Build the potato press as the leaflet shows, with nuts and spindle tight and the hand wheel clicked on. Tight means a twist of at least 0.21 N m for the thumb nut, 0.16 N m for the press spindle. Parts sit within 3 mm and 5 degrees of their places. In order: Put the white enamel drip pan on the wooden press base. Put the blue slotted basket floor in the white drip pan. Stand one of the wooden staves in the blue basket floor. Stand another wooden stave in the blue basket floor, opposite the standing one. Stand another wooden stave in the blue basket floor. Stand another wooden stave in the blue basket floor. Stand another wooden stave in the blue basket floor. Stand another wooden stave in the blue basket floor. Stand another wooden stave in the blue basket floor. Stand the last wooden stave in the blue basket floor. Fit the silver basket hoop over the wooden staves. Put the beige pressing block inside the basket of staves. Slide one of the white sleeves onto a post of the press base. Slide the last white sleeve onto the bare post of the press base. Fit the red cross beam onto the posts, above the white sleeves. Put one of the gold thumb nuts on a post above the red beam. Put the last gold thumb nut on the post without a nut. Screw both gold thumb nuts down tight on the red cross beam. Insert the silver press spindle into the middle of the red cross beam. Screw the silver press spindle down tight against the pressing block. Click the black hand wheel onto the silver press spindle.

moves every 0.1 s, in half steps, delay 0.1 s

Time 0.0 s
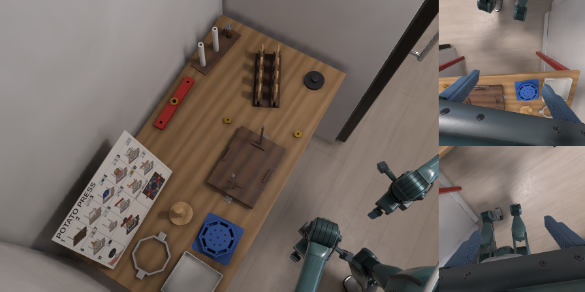C570 R616830321500600500574500567110e679791358 L554813288500600501426500433110e531772218

hold
R500506500 L500506500
R500520500e500518500 L500520500e500518500
R500536500e500536500 L500536500e500536500
R500542500e500544500 L500544500e500544500
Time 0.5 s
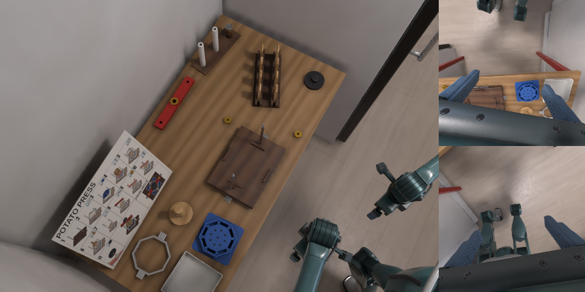C570 R616833321500600500574500567110e679793358 L554816288500600501426500433110e531773218

R500540500e500542500 L500540500e500542500
R500532500e500534498 L500530500e502536500
Re500516498 L500514500
R500502500
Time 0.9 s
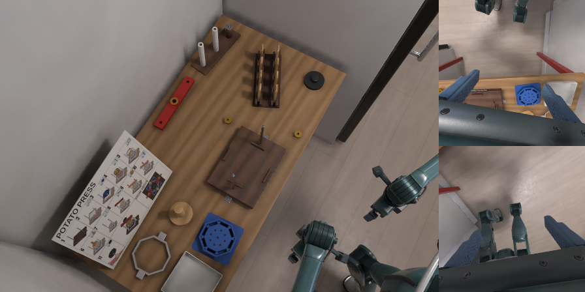C570 R616841321500600500574500567110e680802358 L554824288500600501426500433110e531782218

hold
hold
hold
hold
B504497504
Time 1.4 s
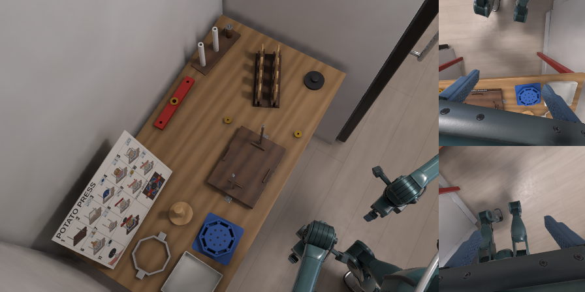C570 R616841321500600500574500567110e680802358 L554824288500600501426500433110e531783218

B512493513
B521488522
B530482531
B538478539
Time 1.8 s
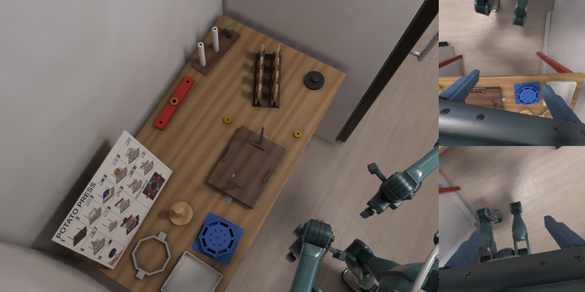C570 R612841326500600500572500569110e674802365 L551824290499600501428500430110e531783219

B545474547
B551472553
B554470556
B557469558
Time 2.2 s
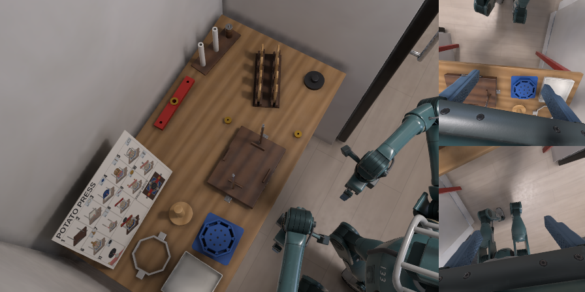C570 R594841342500600500562500579110e651802389 L540824298499600501439500421110e529783225

B558468559
B557469559
B555470558
B552471554
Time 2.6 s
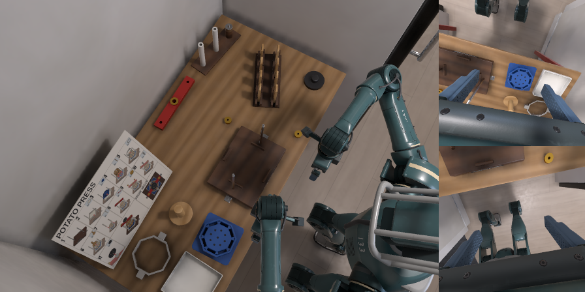C570 R568841359500600500546500589110e615802415 L522824307499600501454500411110e525783232

B546474548
B540478541
B533481534
B524486526
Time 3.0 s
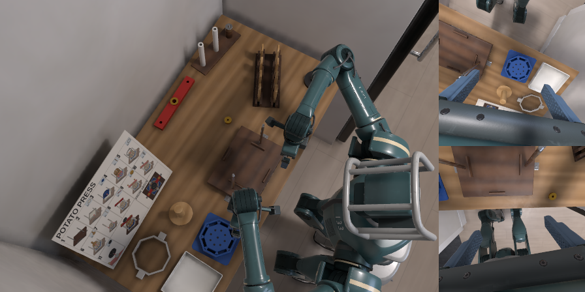C570 R544841369500600500532500595110e582802432 L507824311499600500468500405110e521783237

B515491516
B506496507
hold
hold
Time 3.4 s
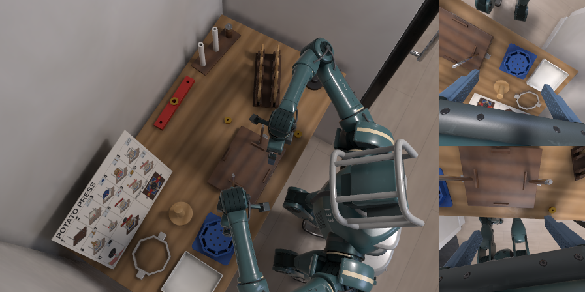C570 R535841372500600500527500596110e570802437 L501824311499600500473500404110e519783239

hold
hold
R506508518500502500500 L493512494500484500460
R514514536500506500500 L489528487500464500460
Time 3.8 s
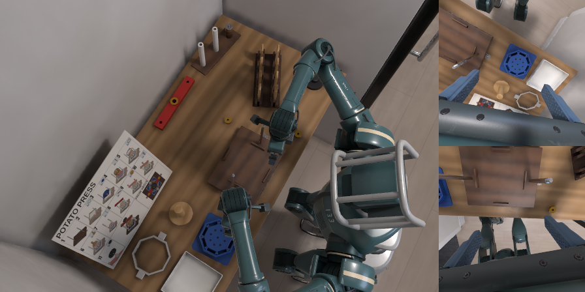C570 R536841372500600500527500596110e570802437 L502824311499600500473500404110e519783239

R521524559500508500500 L480546479500442500460
R525532576500510500500 L474560473500422500460e503510478
R530536588500512500500 L469570468498410500460e503510478
R533538594500514500500 L467574465498404500460e501512478
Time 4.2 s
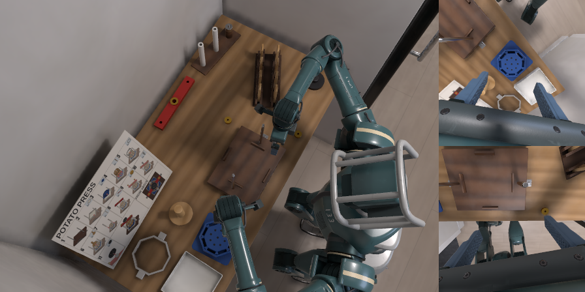C570 R540846384500600500533500594110e581809445 L497833307499600500515500401077e520785235

R533538594500514500500 L467576465500402502460e501514480
R531538594502514500500 L467576465500400502463e500516484
R531538594502514500500 L467576465500400500500e497516487
R531538592500514500500 L467574467500402500500e489528485
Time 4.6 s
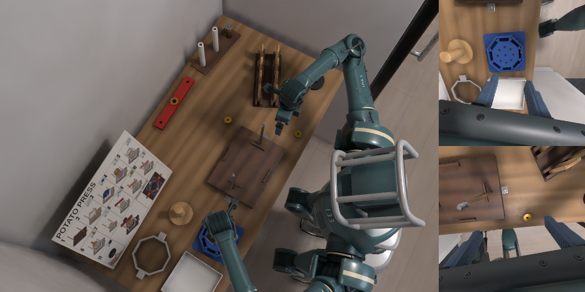C570 R547854405500600500543500590110e604819451 L490850299500600500578500438041e520788231

R531536592500514500500 L465576465500400502500e484544482
R530534588500512498500 L465578465500400502500e482554479
R524530572502510499500 L467576465500400502500e482560481
R518522554502508500500 L467576465500402502500e487550485
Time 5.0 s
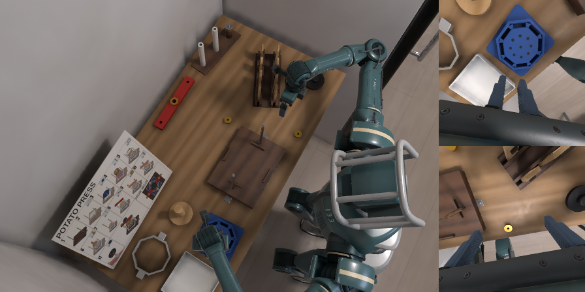C570 R554863426500600499551500586110e623826450 L482867292500600500600500509022e517797227

R509510529 L467574465500404502500e489548487
L471570468500410502500e490544489
R498500500 L479562476500434502500
L487550485500460500500
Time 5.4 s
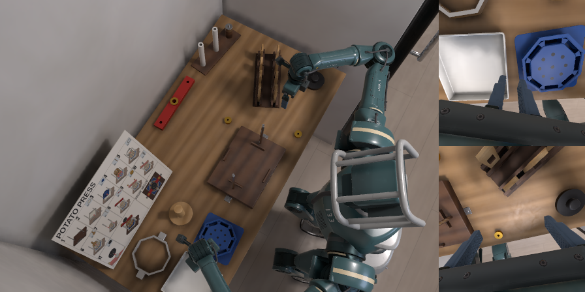C570 R557866433500600500554500584110e629828449 L475883285500600500569500572022e514808224

L493528494500482500500
hold
hold
L500498500500500500500
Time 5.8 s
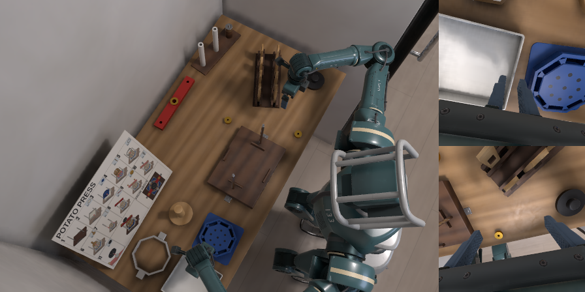C570 R557866433500600500554500584110e628828449 L473890283500600500554500584022e513811224

L500500500
L502512500e499512498
L504526499500498502500e500526490
L503532497
L502532499
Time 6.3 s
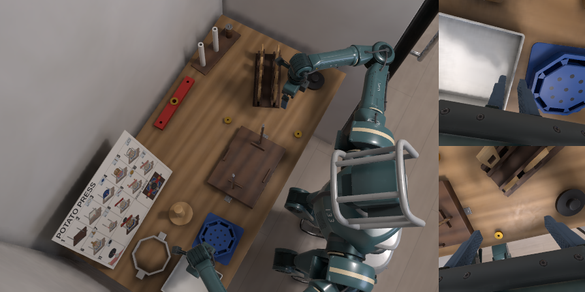C570 R557866433500600500554500584110e628828449 L474893283499600500553500585022e513814223

L500520500
L500506500502500500478
L500500500
hold
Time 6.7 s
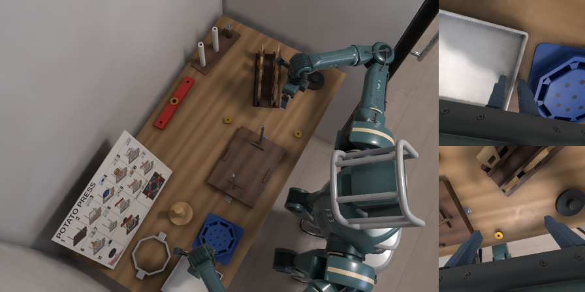C570 R557866433500600500554500584110e628828449 L474897282499600500553500585018e512816223

hold
L500496500
L501478502500502500500
L506456508500504500500
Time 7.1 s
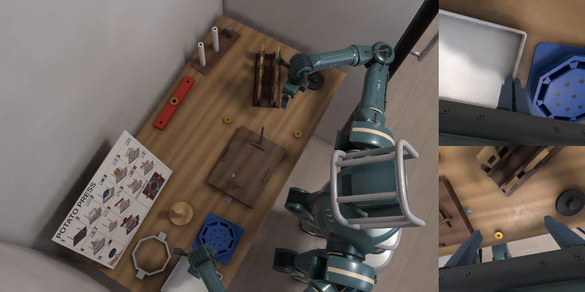C570 R557866433500600500554500584110e628828449 L474897282499600501553500585002e513816223

L523440530498516500500
L541430553498530500500
L551424568500536500500
L553422569500538500500
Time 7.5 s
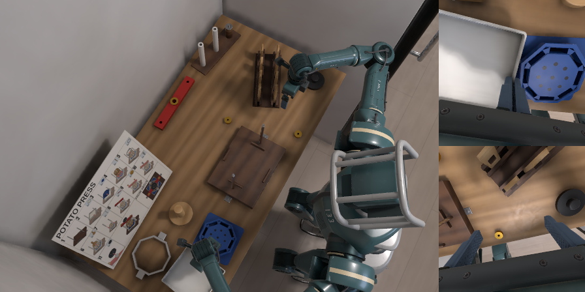C570 R557866433500600500554500584110e628828449 L479886289500600501563500577002e513811224

L555422569500538500500e494452540
L555422571500538500500e493454544
L555422571500538502500e494458548
L555424569500538500500e495458552
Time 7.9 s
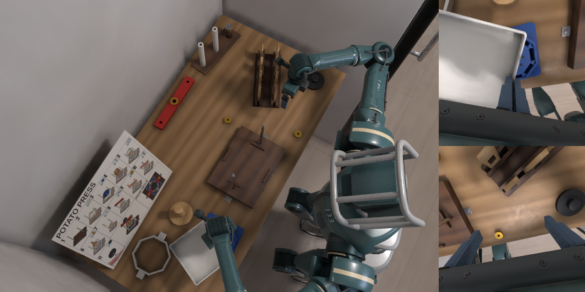C570 R557866433500600500554500584110e628828449 L491869304500600501583499556002e512802232

L555424569500538500500
L555422569500538500500
L555422569500538500500
L555426571500540502500
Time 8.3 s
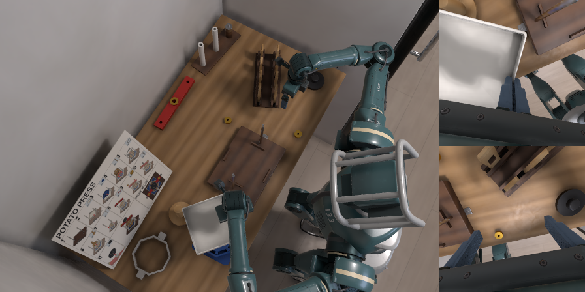C570 R557866433500600500554500584110e628828449 L504852319500600500596500530002e511793244

L554442575500552502500
L556458584500566500500
L555474594502580500500e503492596
L556488600502590500500e506502602
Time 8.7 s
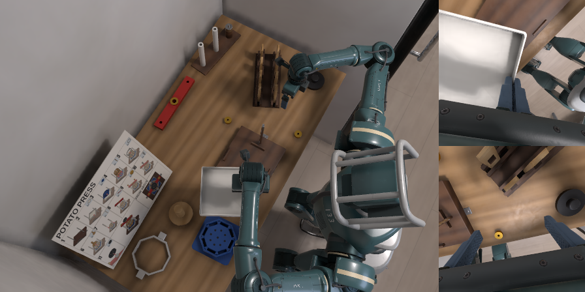C570 R557866433500600500554500584110e628828449 L516839336500600500599500489002e511788261

L554498598502590500500e507512605
L548512590502580500500e510518595
L533552559501538502500
L515594530501496502500
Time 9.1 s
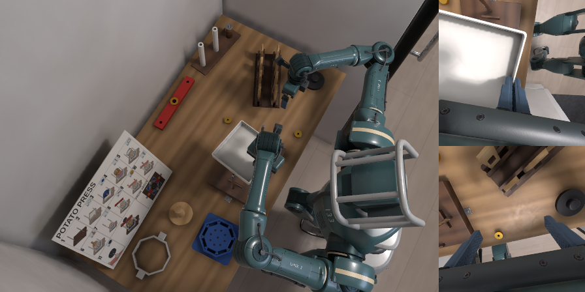C570 R557866433500600500554500584110e628828449 L528839357501600500572499430002e513790283

L504614515502478500500
L505616514502474500500
L507612514501474502500
L505606514501478502500
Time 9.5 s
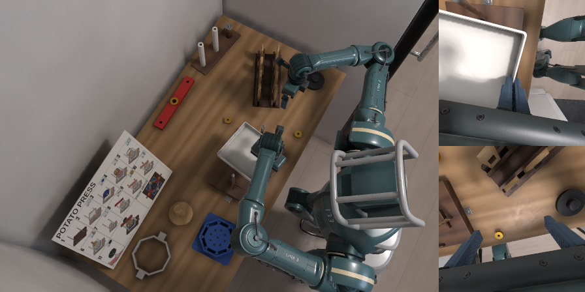C570 R557866433500600500554500584110e628828449 L531862362501600500578499438002e510799290

L504590509502484500500
L503566505502490500500
L501532502
L500508500e503496505
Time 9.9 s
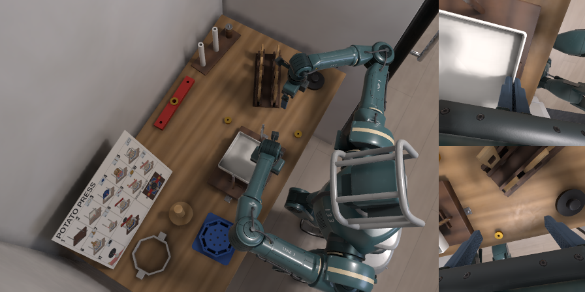C570 R557866433500600500554500584110e628828449 L532882364501600500586499448002e509808295

L498498500500500502500
hold
L500500500501500502500
L503508497
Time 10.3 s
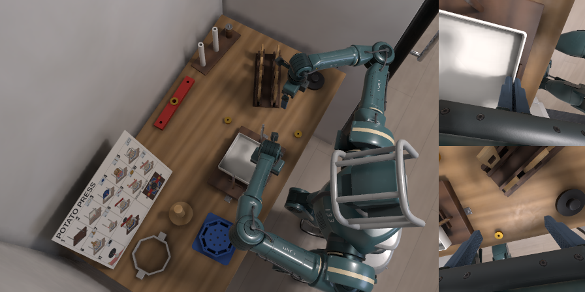C570 R557866433500600500554500584110e628828449 L532883364500600500586499448002e510808296

L504516493
L503520495500498500500
L500520498
L500520500
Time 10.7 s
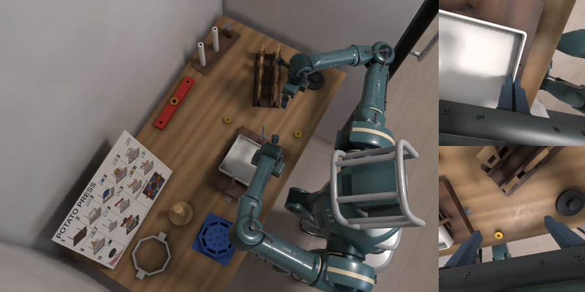C570 R557866433500600500554500584110e628828449 L532886363500600500586500449002e509809295

L500518500501500502500
L502514500
hold
hold
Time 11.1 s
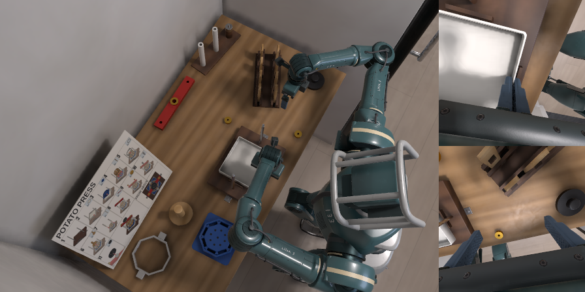C570 R557866433500600500554500584110e628828449 L532890363500600500586500450002e509811296

hold
L501502502500502498511
hold
L502500500500500500500
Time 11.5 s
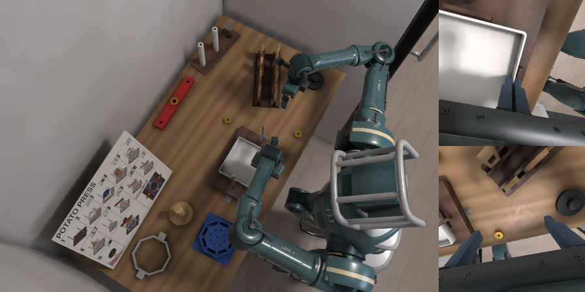C570 R557866433500600500554500584110e628828449 L532890363500600500586500449007e509811296

hold
R498502489500498500460 L500488500
R493504469500494500460 L498468500
R489508442500490500460 L500460482500492500494
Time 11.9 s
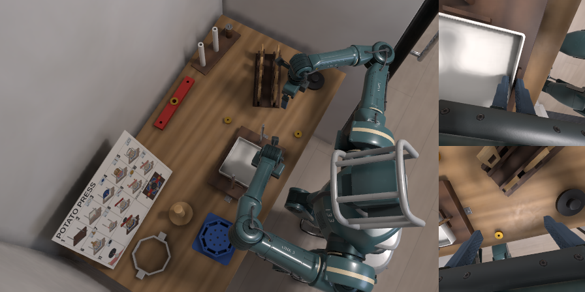C570 R557866432500600500554500584104e628828449 L532889363500600500586500449013e509811296

R485514416500484500460 L506470450500478500500
R481516399500480500460 L510484418500462500500
R481518392500480500460 L512494394500450500500
R481518390500480500460 L504502384500438500500e489466403
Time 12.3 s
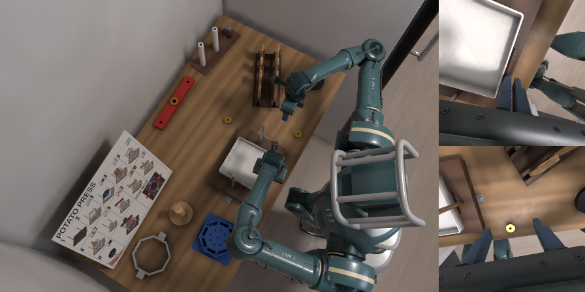C570 R553869415500600500544500590070e618825451 L534883353500600500593500464005e507804287

R480518390498478500460e390476496 L488504382500428500500e495470394
R478518390498478500460e378474485 L459506391498420500500e500480389
R475516391500478500460e369478472 L428506408498414500500e504494392
R471516392500478500461e364484457 L405506427498412500500e507504405
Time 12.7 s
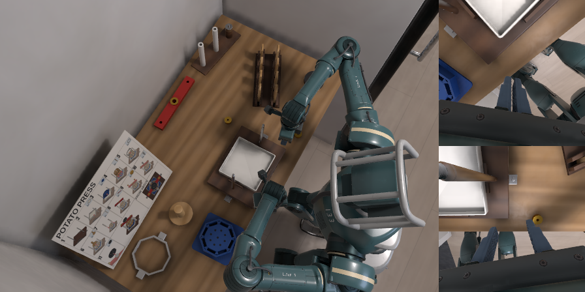C570 R549873390500600501529500596046e594821450 L530884328499600501599500516005e506798264

R464518394498478500500e368488443 L392506445498412500500e508508426
R458518395498478500500 L386508452498412500500e507510444
R451516395498478500500 L383508455498414501500
R446516400498478501500 L385506456498416501500
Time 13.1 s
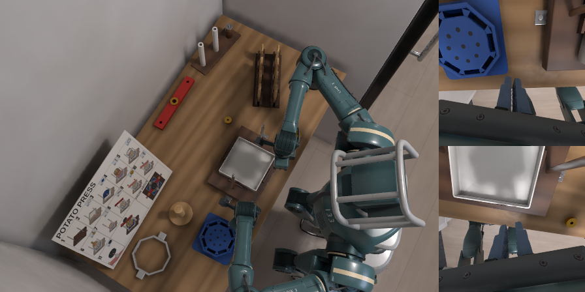C570 R541877367500600501512499599010e564818438 L508885315500600500566500575005e507800246

R441518403498478501500 L385506456500416502500
R437516404498478501500 L387506456500416502500
R434516406500480500500 L393506457498420501500e494526492
R430516409500480500500 L412510466500434502500e493528496
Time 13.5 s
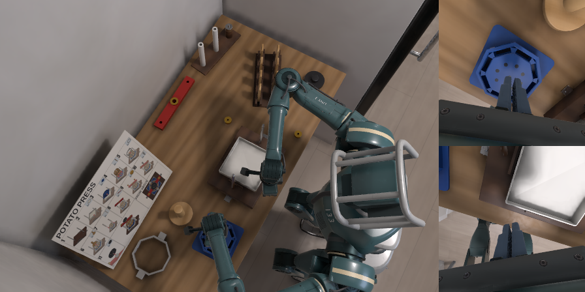C570 R529881345500600500495500600004e544820418 L482886305500600500507500600005e508804240

R430518409498478501500 L438520475500454502500
R431516411498478501500 L466520488500474502500
R431516411500478502500 L486510497
R442520426500482502500
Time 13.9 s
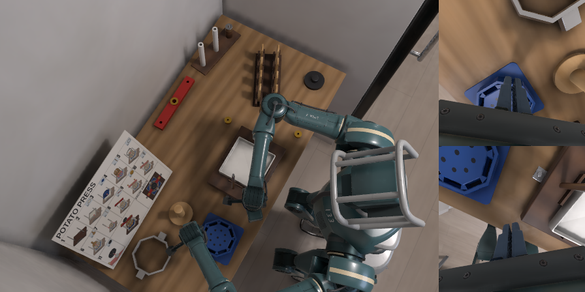C570 R514884324500600500479500598004e534823397 L468889299500600500469500595005e506809240

R457528448500488502500 L500500500500500500500
R474524473498494500500
R488512491
R496502501500498502500
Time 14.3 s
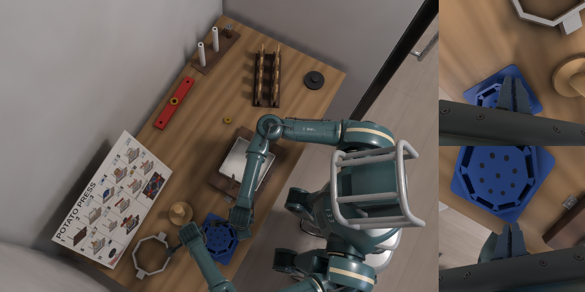C570 R505890311501600500469500595004e531827382 L467890299500600500469500595005e506809241

hold
hold
hold
R498512500 L502514500500500502500
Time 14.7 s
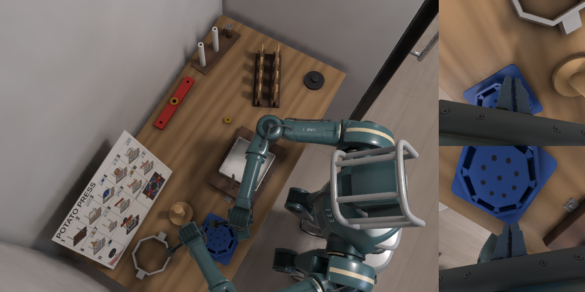C570 R505890312500600500468500595004e531827382 L467890299500600500469500595005e506809241

R496526499 L502530499501500504500
R496532499502500500500 L500538498
R498532500 L500536498
R499532498 L500522500
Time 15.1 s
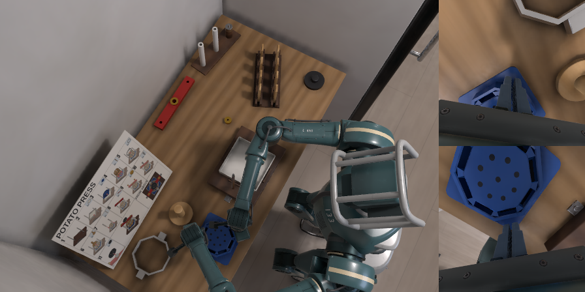C570 R504894311500600501468499595004e531829381 L467895299498600500469499595005e505811241

R500530500 L502508500
R496520499 L506502501
R491506496 L510500502
R489500495 L509498504
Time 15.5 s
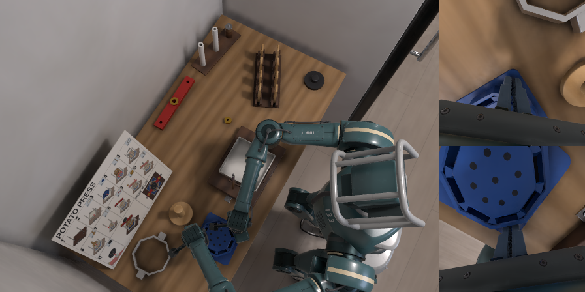C570 R504900311500600501468499595004e531833380 L468898299498600500469499595005e505813241

R489500495 L509500504
L511500505
hold
R490500500
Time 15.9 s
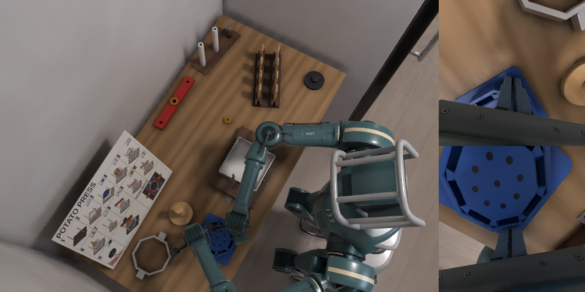C570 R503900311500600501468499595004e531833379 L468898299497600500468499595005e505812241

hold
hold
R490482500 L511484507
R490464500 L511466507
R490442498 L511446505
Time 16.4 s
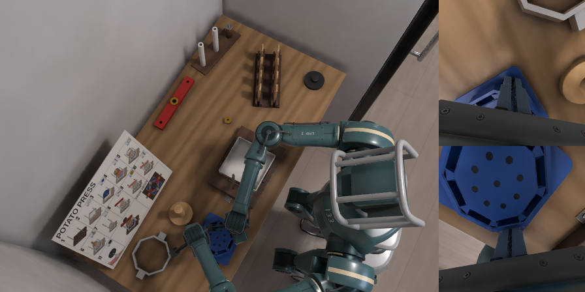C570 R503898311501600502468499595004e531832379 L468896299497600500468499595005e505811240

R490430500 L511432505
R490422500 L511424507501500496500
R492418500 L511424507
R492416500 L511422507
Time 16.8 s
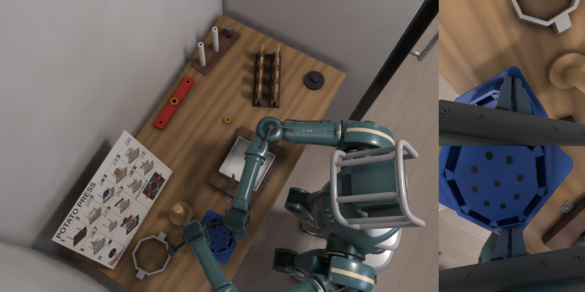C570 R503884311501600502468499595004e531825379 L469881299497600500468499595005e508806238

R492418500500500502500 L511420505e515462499
R492418498 L511420505
R492418498 L511422507
R493420504 L512422511
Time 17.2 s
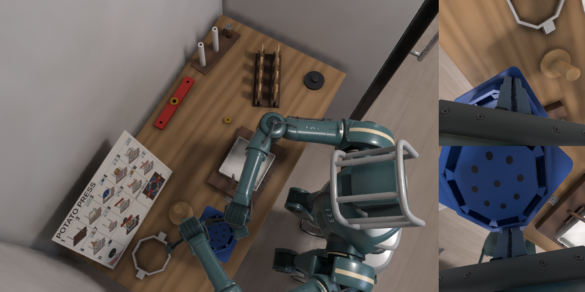C570 R503867311501600502468499595004e531817379 L469864299497600500468499595005e511798237

R497422512 L514422518
R504426526 L521428532
R511434540 L525436547
R517450556499502504500 L531452565500504498500
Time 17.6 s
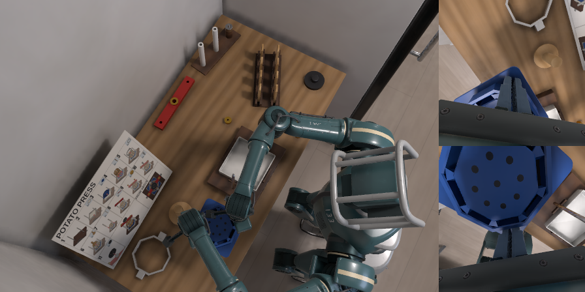C570 R504851315501600502469499595004e533809381 L471849303497600500468499595005e513793240

R525466568e520478571 L539468577
R527480575500504502500 L541482584
R529490577e530484579 L543490587501504496500
R529496577e538478579 L543494587
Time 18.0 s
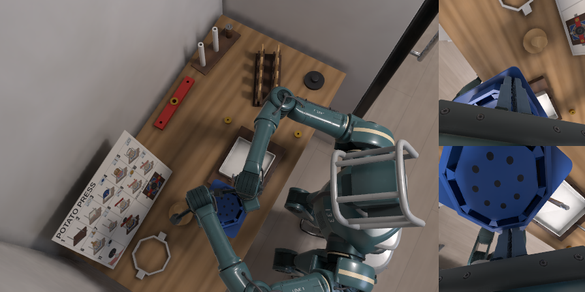C570 R511845329501600501470499596004e537805395 L477843319497600499470500595005e512788250

R529496577500502502500e541486578 L543496587
R530496577500504502500 L545496587502504499500
R530494579 L545496587
R529496577500502502500 L545498587500504498500
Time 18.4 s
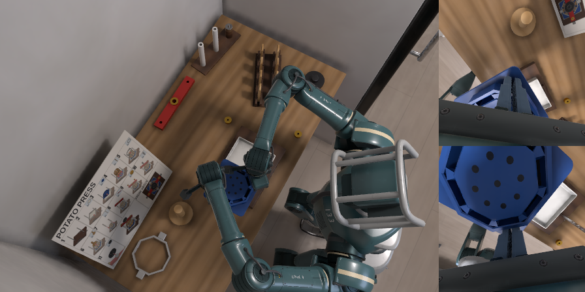C570 R518845347501600501472499596004e545802413 L484842336497600500472500596005e512787264

R529496577500504502500 L542498589e514496578
R530496579 L544498589
R530500577500502502500 L545500585503504497500
R528514571500502502500e560516556 L542514580
